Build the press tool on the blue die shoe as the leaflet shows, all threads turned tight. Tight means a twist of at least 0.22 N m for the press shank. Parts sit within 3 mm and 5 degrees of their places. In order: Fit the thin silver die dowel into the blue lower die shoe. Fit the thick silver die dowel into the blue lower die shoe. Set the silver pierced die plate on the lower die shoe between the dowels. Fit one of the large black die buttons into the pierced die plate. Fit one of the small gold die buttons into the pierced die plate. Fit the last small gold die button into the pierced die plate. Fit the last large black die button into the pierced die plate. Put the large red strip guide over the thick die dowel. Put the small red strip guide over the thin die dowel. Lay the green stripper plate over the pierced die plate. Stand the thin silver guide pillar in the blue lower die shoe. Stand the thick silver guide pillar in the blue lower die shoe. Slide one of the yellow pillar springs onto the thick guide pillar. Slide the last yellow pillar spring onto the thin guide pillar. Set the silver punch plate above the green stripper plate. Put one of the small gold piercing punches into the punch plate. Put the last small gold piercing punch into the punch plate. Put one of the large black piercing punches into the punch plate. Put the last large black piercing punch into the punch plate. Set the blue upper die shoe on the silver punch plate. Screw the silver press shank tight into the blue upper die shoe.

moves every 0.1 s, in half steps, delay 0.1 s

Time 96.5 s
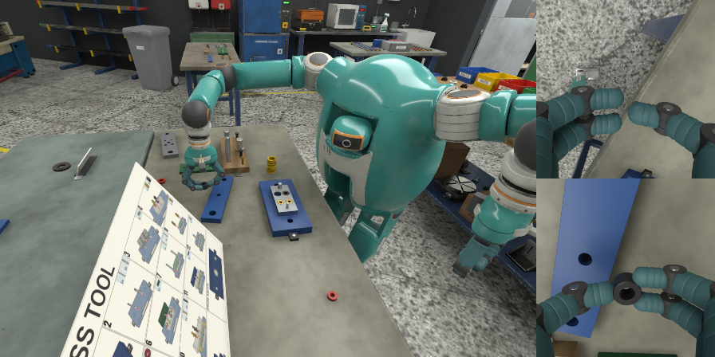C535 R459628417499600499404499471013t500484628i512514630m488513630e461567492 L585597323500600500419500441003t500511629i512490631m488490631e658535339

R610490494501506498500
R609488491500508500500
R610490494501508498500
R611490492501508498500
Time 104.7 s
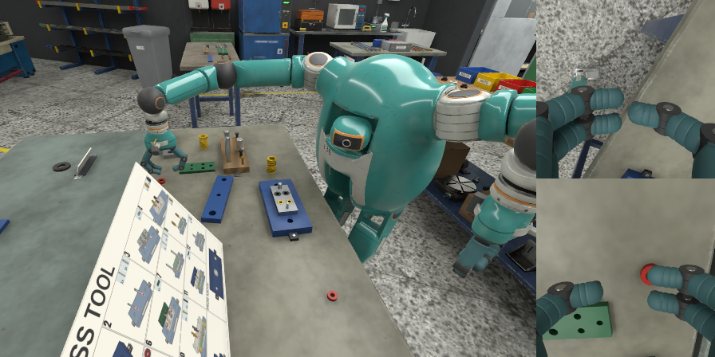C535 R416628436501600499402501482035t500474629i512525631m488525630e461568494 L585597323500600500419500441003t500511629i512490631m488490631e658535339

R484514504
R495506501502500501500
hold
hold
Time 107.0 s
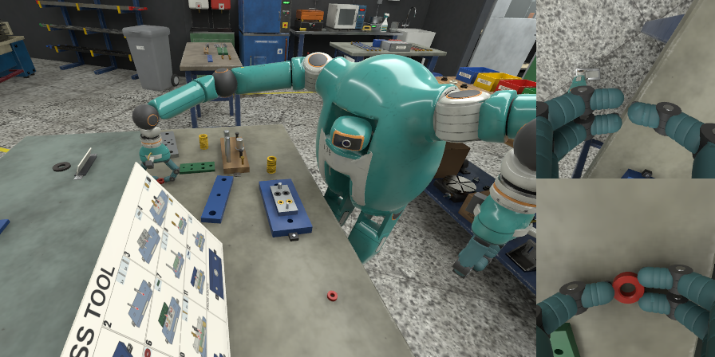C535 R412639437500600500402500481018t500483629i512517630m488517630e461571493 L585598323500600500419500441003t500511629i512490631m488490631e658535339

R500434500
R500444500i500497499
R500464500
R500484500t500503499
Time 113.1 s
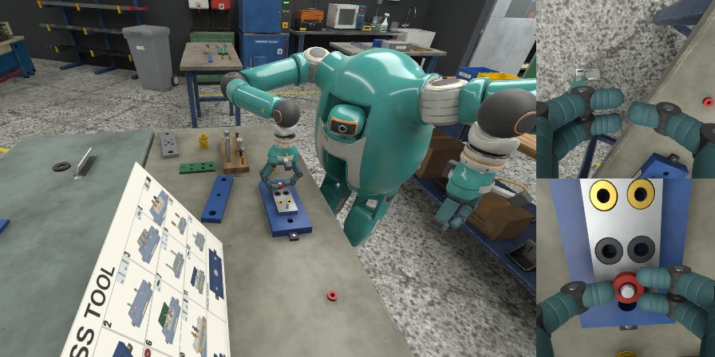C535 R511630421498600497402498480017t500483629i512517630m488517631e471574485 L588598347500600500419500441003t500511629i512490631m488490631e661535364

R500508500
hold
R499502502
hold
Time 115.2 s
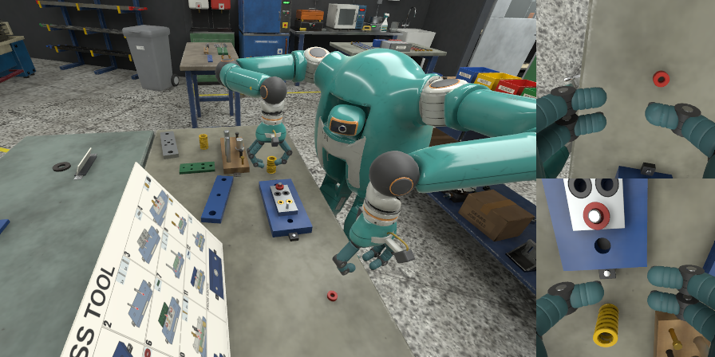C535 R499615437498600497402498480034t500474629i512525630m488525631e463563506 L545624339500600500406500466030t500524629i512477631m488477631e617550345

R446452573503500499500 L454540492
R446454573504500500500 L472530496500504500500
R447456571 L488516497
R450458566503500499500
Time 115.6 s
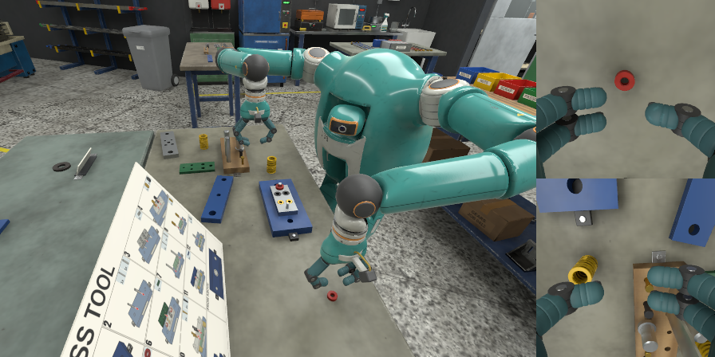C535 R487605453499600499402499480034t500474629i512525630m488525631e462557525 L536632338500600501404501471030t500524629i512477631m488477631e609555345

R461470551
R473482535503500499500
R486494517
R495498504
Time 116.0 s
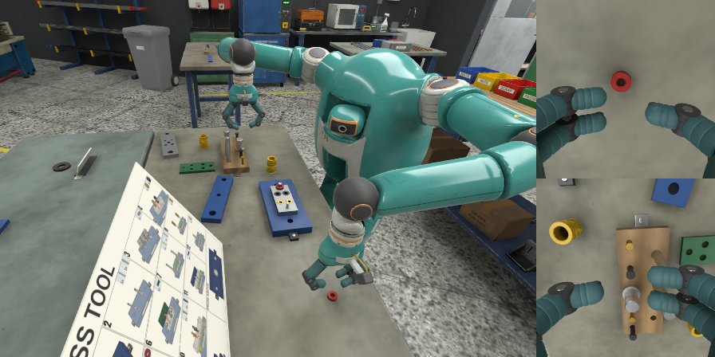C535 R479599463500600500402500480034t500474629i512525630m488525631e464553535 L536632338500600500404500471030t500524629i512477631m488477631e609555345

hold
hold
L506516497497502501500
L511532493
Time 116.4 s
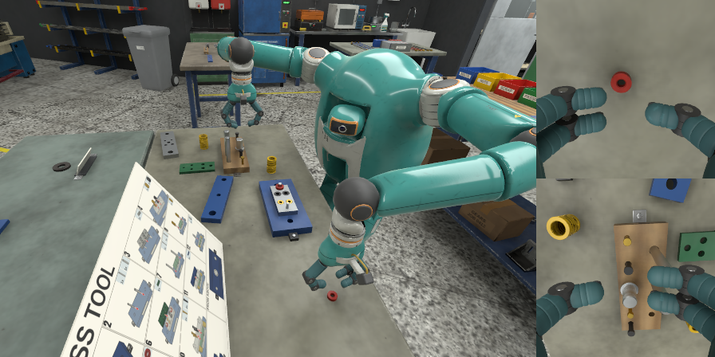C535 R479599463500600500402500480034t500474629i512525630m488525631e464553535 L536633337500600499404500472030t500524629i512477631m488477631e609555344

L508542493500500500500
L502540497t500494500i500505500m500504500
L500534500t500493500i500511500m500511500
L500522500i500505500
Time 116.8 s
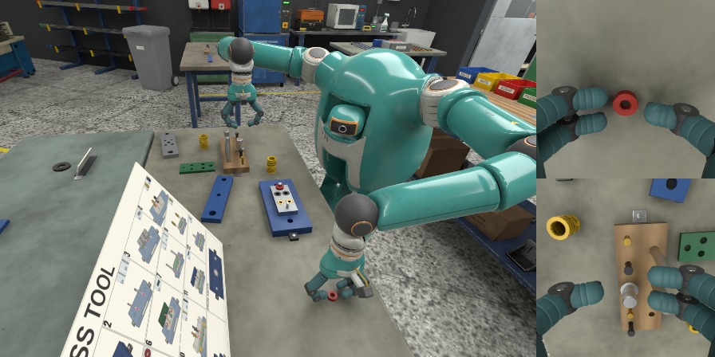C535 R479599463500600500402500480034t500474629i512525630m488525631e464553535 L538641336500600500404500472022t500520629i512481631m488481631e609559344

L500512500i500506500m500505500
Lt500498500i500503500m500503500
Lt500503500i500501500m500501500
Lt500501499m500502499
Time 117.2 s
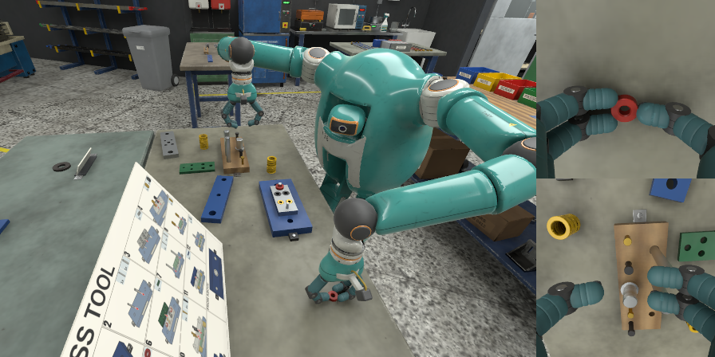C535 R479599463500600500402500480034t500474629i512525630m488525631e464553535 L538642336500600499404500472014t500518629i512486630m488487630e609559344

Lt500499499i500502499m500503499
Lt500498499
Lt500497499i500503499m500504499
Li500503500
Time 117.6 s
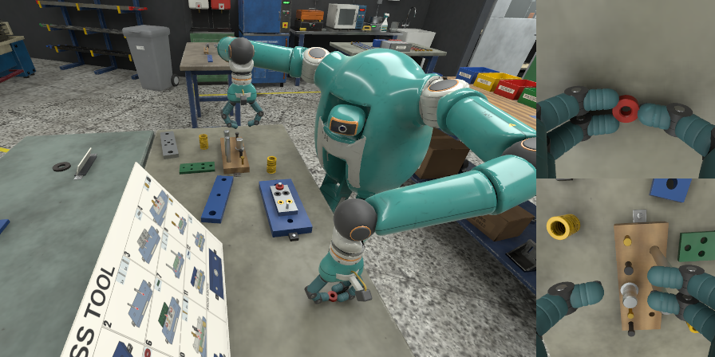C535 R479599463500600500402500480034t500474629i512525630m488525631e464553535 L538642336500600499404500472014t500518628i512487629m488488630e609560344

L499500502
L498486508m500503500
L493470519t500497499
L484462544500502500500t500496499i500503499m500504499
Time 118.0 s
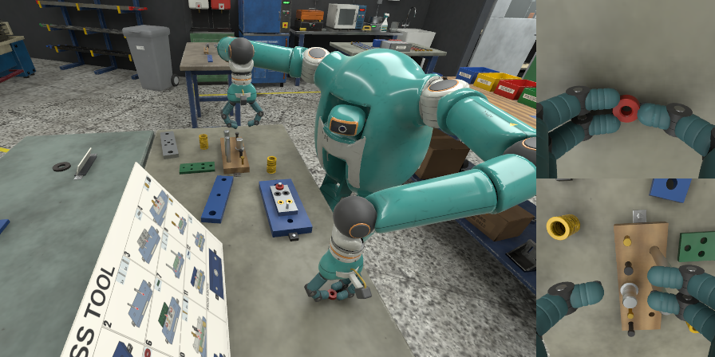C535 R479599463500600500402500480034t500474629i512525630m488525631e464553535 L537639338500600500404500472013t500518628i512487630m488489630e609558344

L475466571500504500500
L470470589500506500500e469482505
L467472597501506498500
L466472598501504498500
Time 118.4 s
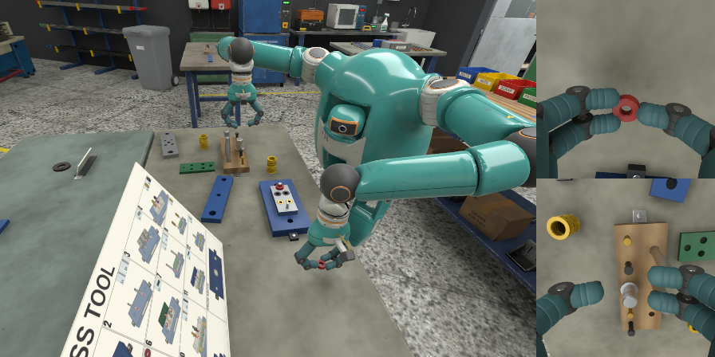C535 R479599463500600500402500480034t500474629i512525630m488525631e464553535 L531632356500600499403500476012t500517629i512487631m488489631e603555345

L465474600500504500500
L465472597500506500500
L466474598501506498500
L465474600503504499500
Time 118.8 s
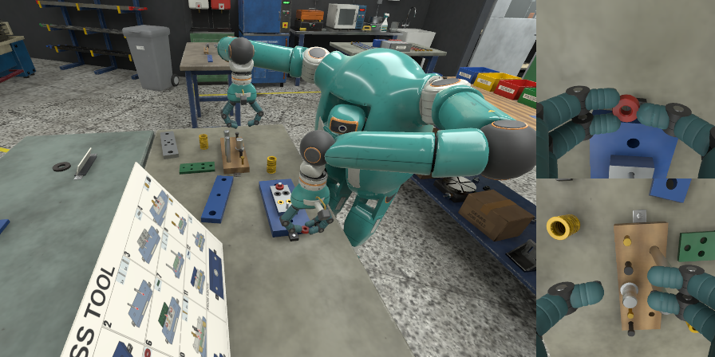C535 R479599463500600500402500480034t500474629i512525630m488525631e464553535 L523627377500600499402500479012t500517629i512487631m488489631e591554348

L466474596502504501500e434486527
L471482582500504500500
L478494566500504500500
L487512543t500497499i500504498
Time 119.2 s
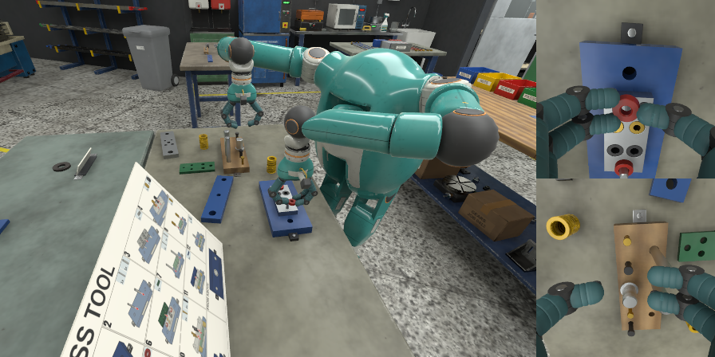C535 R479599463500600500402500480034t500474629i512525630m488525631e464553535 L517623396500600499402500482012t500517629i512487631m488489631e578552354

L491522523
L497518510
L498506503
hold
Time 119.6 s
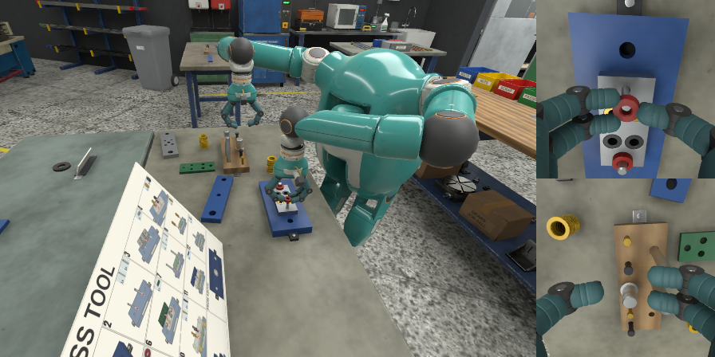C535 R479599463500600500402500480034t500474629i512525630m488525631e464553535 L515626399500600499402500482012t500517629i512487631m488489631e575554355

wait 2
L501502498501502498500
L501502498506502494500
L499504497507500492500
L500504496505500491500m500505497
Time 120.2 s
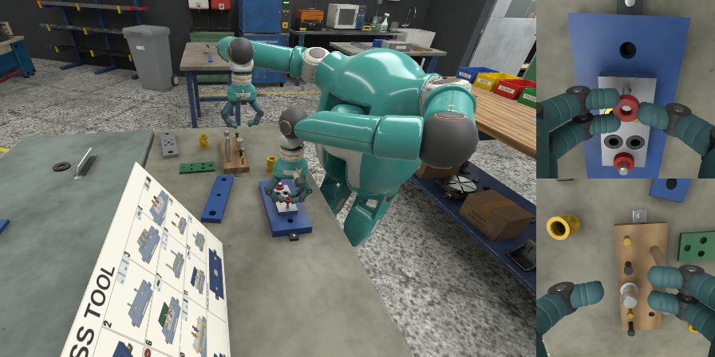C535 R479599463500600500402500480034t500474629i512525630m488525631e464553535 L516626399503600502401503483012t500517629i512487631m488489631e575555355

L501504498504500493500
L500504500
L500506500
L501506498
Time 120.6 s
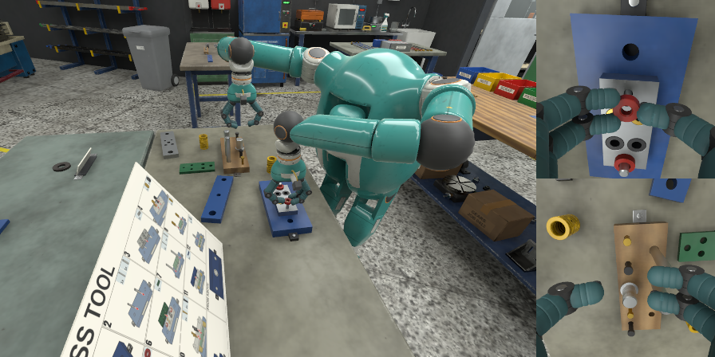C535 R479599463500600500402500480034t500474629i512525630m488525631e464553535 L516627398506600504402507483012t500518629i512487631m488489631e574556355

L500506500
L500506500
L500508500
L500510500
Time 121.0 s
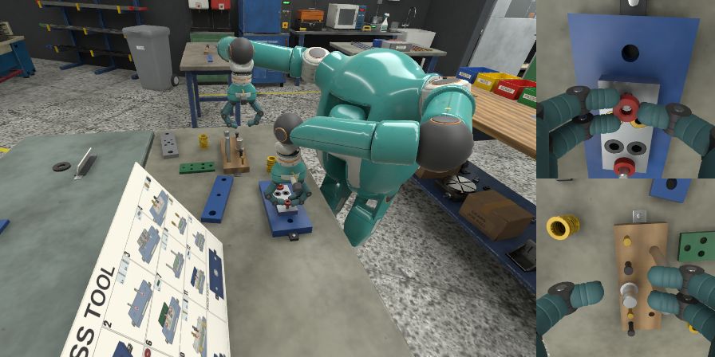C535 R479599463500600500402500480034t500474629i512525630m488525631e464553535 L516629398506600504402507483012t500518629i512487631m488489631e574556355

L500510500
L500512500
L500512500
L500510500
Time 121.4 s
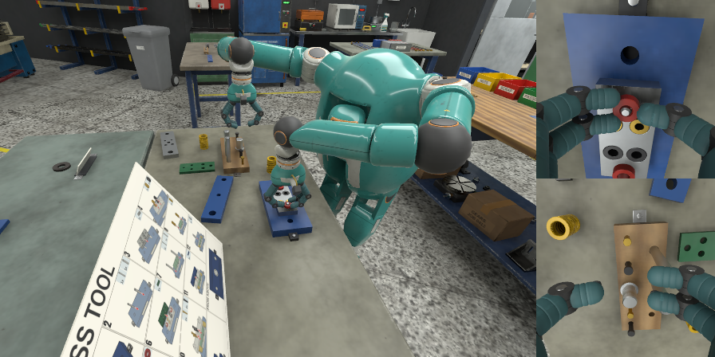C535 R479599463500600500402500480034t500474629i512525630m488525631e464553535 L516631398506600504402507483012t500518629i512487631m488489631e574558355

L498506499
L498504499
hold
hold
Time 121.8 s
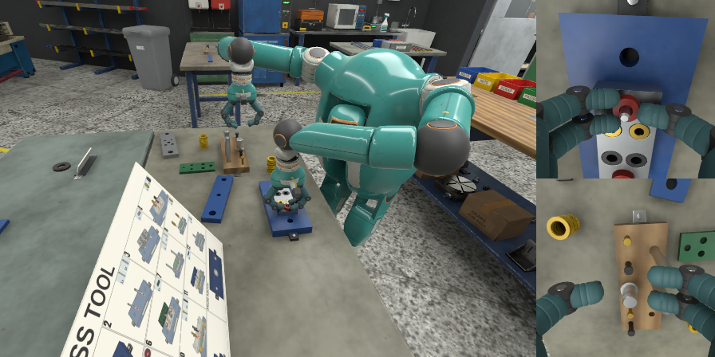C535 R479599463500600500402500480034t500474629i512525630m488525631e464553535 L516632398506600504402507483012t500517629i512487631m488489631e574558355

Rt500498502i500502502m500502502
Rt500488511i500512511m500512511 Lt500498501i500505498
Rt500470518i500530517m500530517
Rt500461514i500537514m500537514
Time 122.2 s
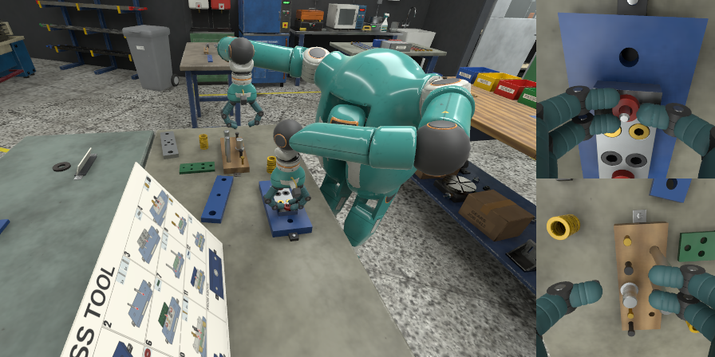C535 R479599463500600500402500480049t500467636i512532638m488533638e464553535 L516632398506600504402507483012t500517629i512487631m488489631e574558355

Rt500465505i500532506m500531506
Rt500478499 L500504500
Ri500511498m500511498
Ri500506499
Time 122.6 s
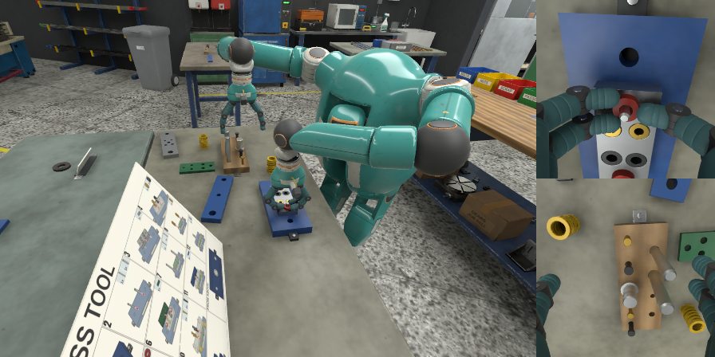C535 R479599463500600500402500480126t500427646i512569648m488569648e464553535 L516632398506600504402507483012t500517629i512487631m488489631e574558355

Rm500504499
R496494502500498500500t500509500i500491500m500492500 Lt500499500i500502498m500503498
R492484507500492500500t500512500i500488500m500488500 L500502500t500499500i500501500m500501500
R479482513500480500500t500511500i500489500m500489500 Lt500502500i500498500m500498500
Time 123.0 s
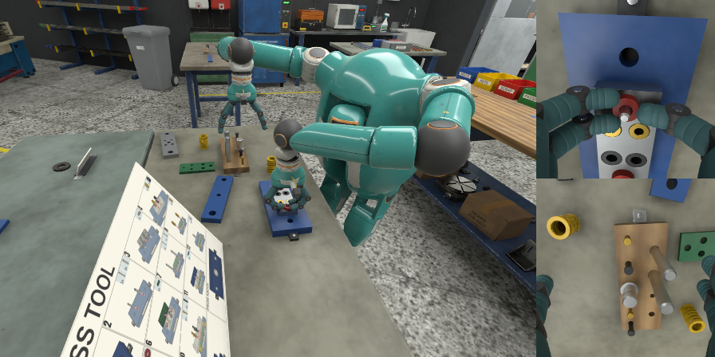C535 R479598463500600500402500479122t500430646i512568647m488568647e464553535 L516632398506600504402506483012t500517629i512487631m488489631e574558355

R462492522500464500500t500509499i500490499m500490499 Lt500503500i500497500m500497500
R451504529500450500500t500507500i500489500m500489500 Lt500505500i500496500m500496500
R444512530500442500500t500506500i500489500m500489500 Lt500509502i500490500m500489500
R439512522500438500500t500506500i500495500m500495500 L501488498t500510503i500490500
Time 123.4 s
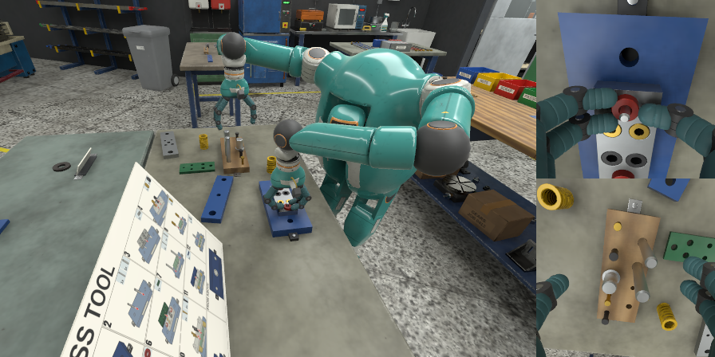C535 R470597468500600500413500451096t500442646i512554647m488554647e466553542 L516632398506600504402507483018t500520628i512484631m488485631e574558355

R439512513500436500500t500507500i500496500m500496500 L504468498t500509503i500493500m500493500
R441514505500436500500t500503500i500499500m500499500e501504503 L513454489t500502501i500498500
R445520499500440500500t500499500i500496500m500496500 L529450478t500497499
R449530492500444500500t500500499i500498500m500498500 L549452463499500502500t500495499i500501500
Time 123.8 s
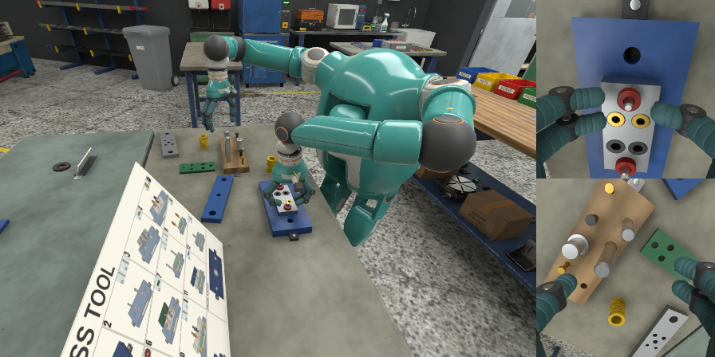C535 R457600471500600500445500417086t500447646i512550647m488550647e466555543 L518625397506600504402507483035t500528631i512476631m488477631e579553353

R453544485500446500500i500500499m500499500 L567456451
R455554478500446500500t500505500i500497500m500497500 L577460443499500502500
R455558474502446501500i500499500m500500499 L580460442498500503500e601466477
R455558470501448503500i500497500m500498500 L580460442e603464486
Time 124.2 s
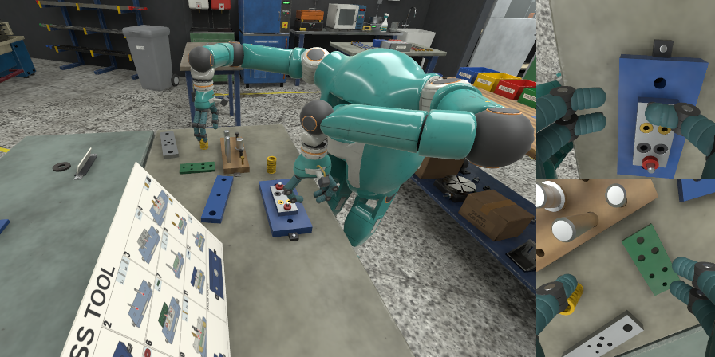C535 R446610467501600500482500402081t500449645i512548646m488547647e464561537 L533615386504600503402505483030t500524630i512477631m488477631e599547347

R457558466499450502500t500501500i500501500m500501500 L578458441497500501500
R465552468500458500500 L578460441497500501500
R476542477500472500500 L578460441499500502500
R489526487499486502500 L577462443499500502500
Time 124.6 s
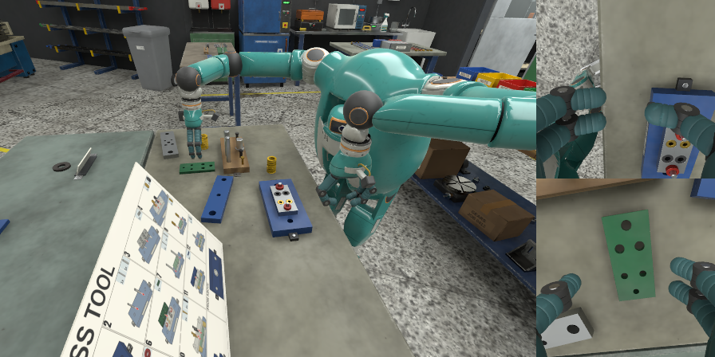C535 R438622460501600501516501401080t500451646i512547647m488547647e463567529 L550606373502600501402502483030t500524630i512477631m488477631e623541347

R498510496499494502500 L576462444498500503500
R500502500 L564468454
L548478465
L526490478498500499500
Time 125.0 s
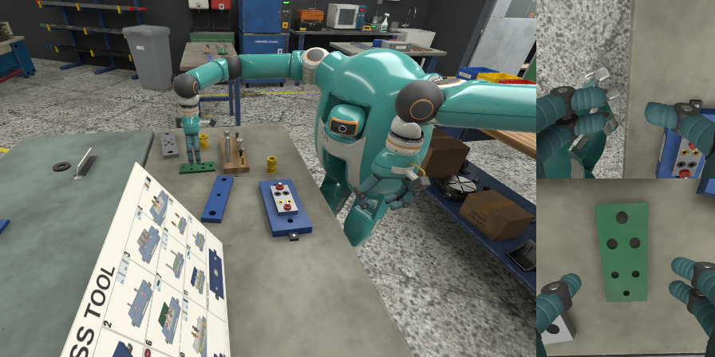C535 R437624459500600500520500402080t500451646i512548647m488547647e463568529 L565598362500600501402500483030t500524630i512477631m488477631e641538352

R498500499
L501500498
hold
hold
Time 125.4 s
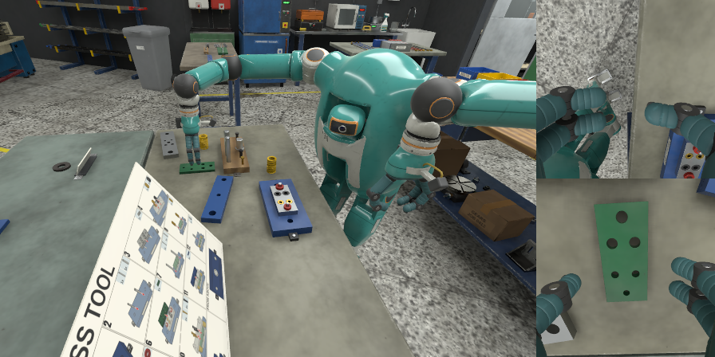C535 R437624459500600500520500402080t500451646i512548647m488547647e463568529 L567598360500600500402500483030t500524630i512477631m488477631e642537353

R502518501t500505500i500495500m500495500
R502536501
R502544501i500495500
R500540500t500503500
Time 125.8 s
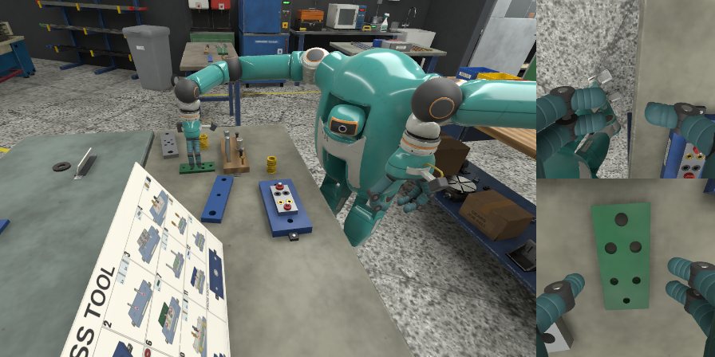C535 R437630459500600500520500402071t500455646i512543647m488543647e463571529 L567598360500600500402500483030t500524630i512477631m488477631e642537353

R502534501t500505500i500494500m500494500
R502528501t500502500i500497500m500497500
R500520500t500509500i500489500m500489500
R500512500t500512500i500488500m500488500
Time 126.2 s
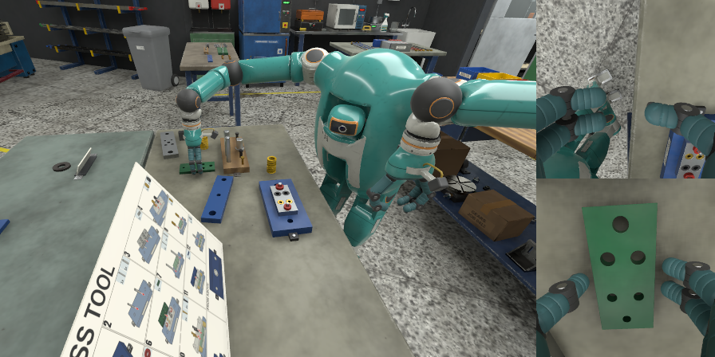C535 R437636459500600500520500402062t500460646i512538647m488539647e464574529 L567598360500600500402500483030t500524630i512477631m488477631e642537353

R500508500t500508500i500493500m500493500
Rt500507498i500496499m500496499
Rt500517495i500489497m500489497
Rt500526492i500481496m500481496
Ri500481496m500481496
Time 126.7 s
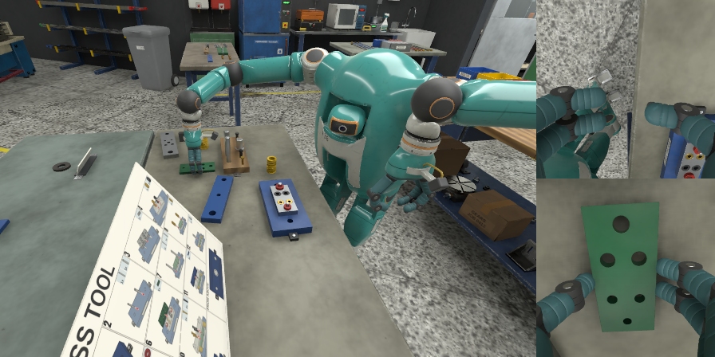C535 R437636459500600499520499402051t500465645i512533646m488534646e464574529 L567598360500600500402500483030t500524630i512477631m488477631e642537353

Rt500527492i500478495m500478495
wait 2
R501482503503498499500
R504454500503496499500e497472501
R511416493499492502500e495456501
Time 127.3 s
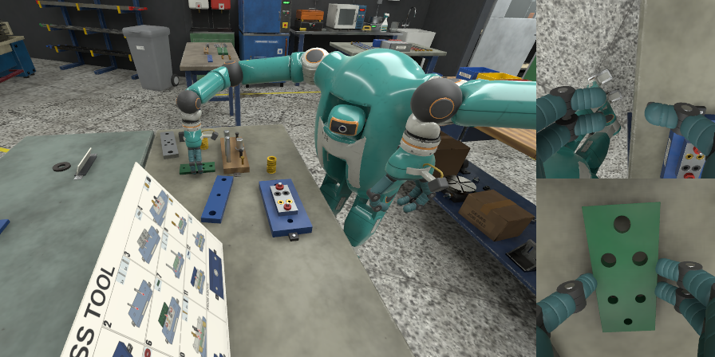C535 R438635459500600500521500402050t500466645i512533646m488533646e463572529 L567598360500600500402500483030t500524630i512477631m488477631e642537353

R522394490499490502500e497452498
R528390488500488500500e497454494
R527390485500486500500e498452487
R529412486501484498500e499464486
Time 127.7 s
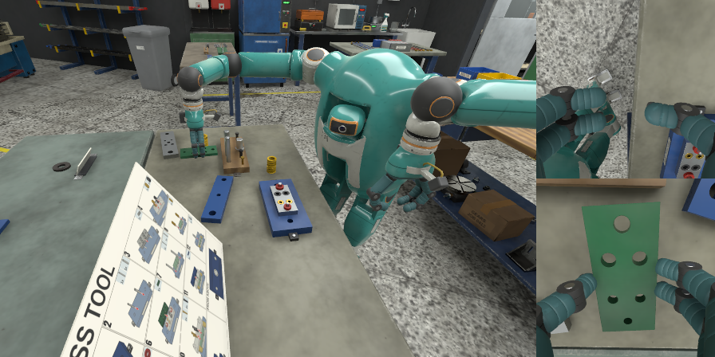C535 R442613457499600499529500404050t500466645i512533646m488533646e463562528 L567598360500600500402500483030t500524630i512477631m488477631e642537353

R535430483501480498500e499472486
R556460475501470498500e498484480
R577482466500460500500
R591496458500454500500
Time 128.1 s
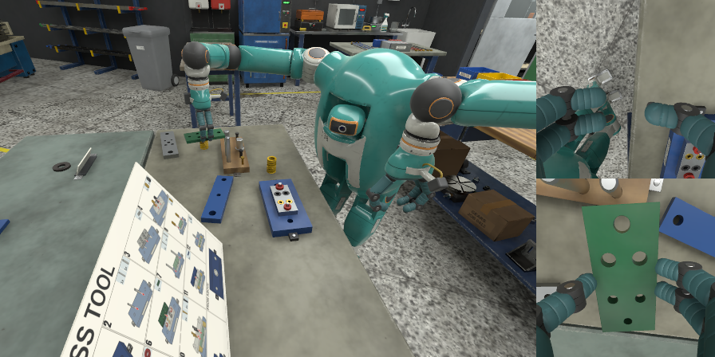C535 R453601452500600500547500412050t500466645i512533646m488533646e462558524 L567598360500600500402500483030t500524630i512477631m488477631e642537353

R598506455500450500500
R599516456500448500500
R597522456501450498500
R597524456501450498500
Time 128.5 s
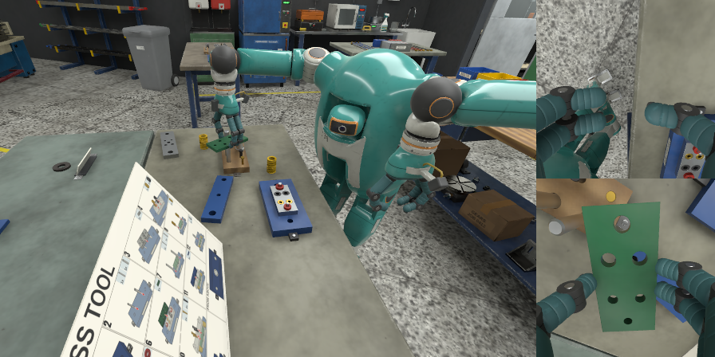C535 R474603443499600500576501435050t500466645i512533646m488533646e462561513 L567598360500600500402500483030t500524630i512477631m488477631e642537353

R598524455498450499500
R597524456498450499500
R598524457501448498500e517512427
R599522456500448500500
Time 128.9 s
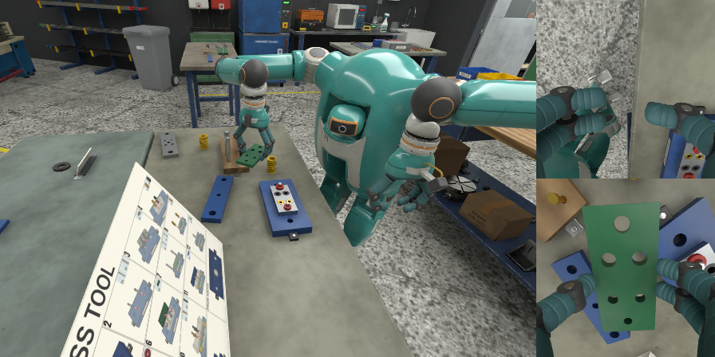C535 R495609434500600500595500468050t500466645i512533646m488533646e465565498 L567598360500600500402500483030t500524630i512477631m488477631e642537353

R597522456498450499500
R594526457499452497500
R587524460500456500500
R565524471500466500500
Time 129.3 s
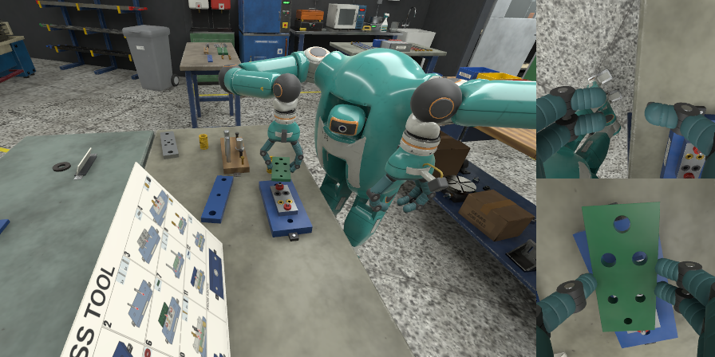C535 R514614425500600500600500501050t500466645i512533646m488533646e470568485 L567598360500600500402500483030t500524630i512477631m488477631e642537353

R540524484498480499500
R516514493498492499500
hold
R500496500
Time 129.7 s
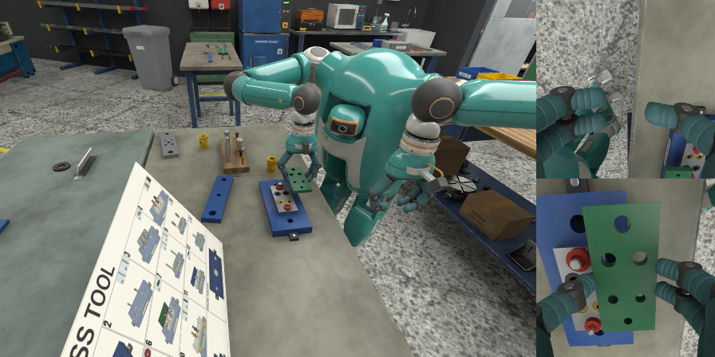C535 R524620421500600500598500519050t500466645i512533646m488533646e475571477 L567598360500600500402500483030t500524630i512477631m488477631e642537353

hold
hold
hold
R486498488
R474500473500498500500
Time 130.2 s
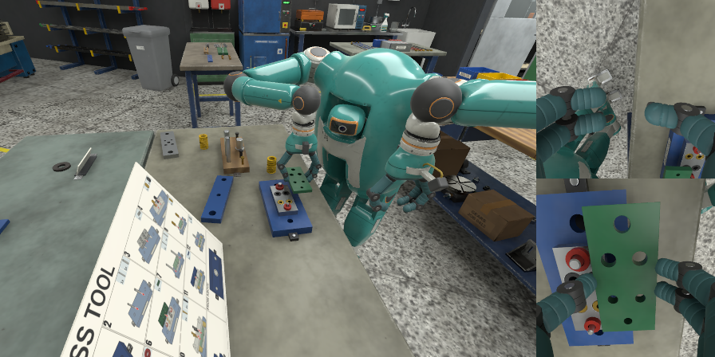C535 R523619420500600500598500519050t500466645i512533646m488533646e475571477 L567598360500600500402500483030t500524630i512477631m488477631e642537353

R462500457498498499500
R456500452
R463502460
R477504473
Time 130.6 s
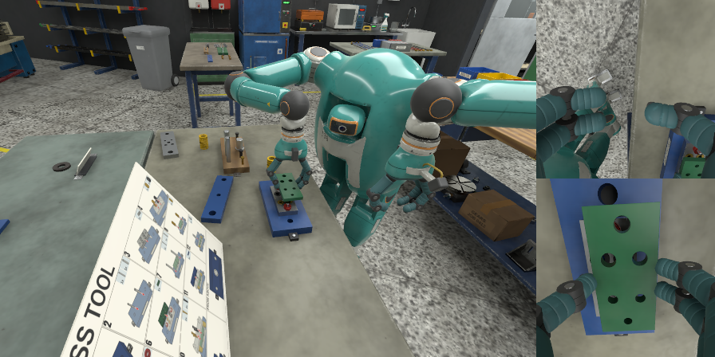C535 R514620411501600499598499520050t500466645i512533646m488533646e476570475 L567598360500600500402500483030t500524630i512477631m488477631e642537353

R489502487498498499500
hold
R500498500
hold
